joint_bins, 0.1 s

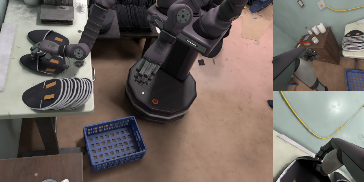R joints 13 75 -9 69 -132 65 150, 808 -469 789, 37 -58 -73, 39 -62 69, 0, tips 15 33 140, 21 46 142, 4 44 141, -13 42 136, -27 45 121. L joints -31 29 -15 105 -55 26 60, 672 88 1037, 0 0 -100, -100 0 0, 114, tips 15 24 137, 21 -109 141, 4 -109 140, -13 -110 136, -28 -111 118. Torso joints 527. Camera 1282 322 1739, -56 -23 -80, -58 80 17

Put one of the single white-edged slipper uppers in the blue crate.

127 124 128 131 128 128 127 0 128 128 128 128 128 128 128 128 128 128 128 128 128 128 128 128 128 128 128 128 128 128 255 128 128 128 128 128 128 128 128 128 128 128 128 128 128 128 128
